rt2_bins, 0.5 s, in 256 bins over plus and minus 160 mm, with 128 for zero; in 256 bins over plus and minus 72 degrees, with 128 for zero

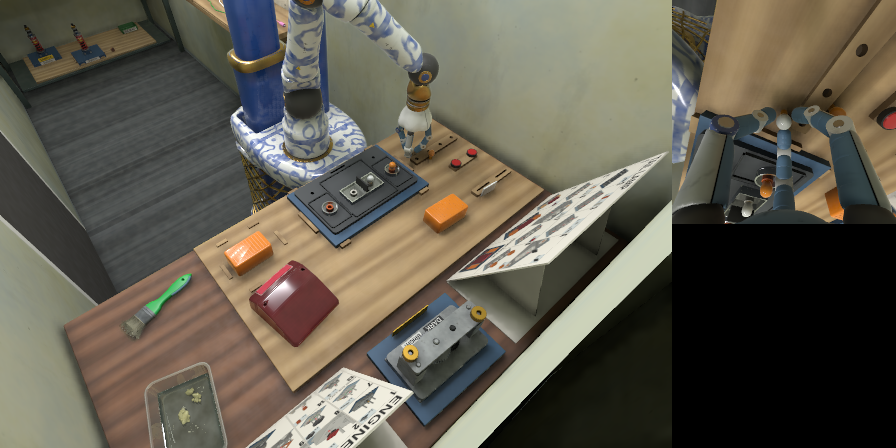R 317 189 804, 0 0 -100, 100 -1 0, 22, tips 0 -19 147, 16 10 147, -17 10 147. Base. Camera 878 -520 1574, -49 37 -79, 63 78 -2

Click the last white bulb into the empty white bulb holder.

0 128 128 128 128 128 128 255 128 132 127 123 125 127 133 125 127 128 128 128
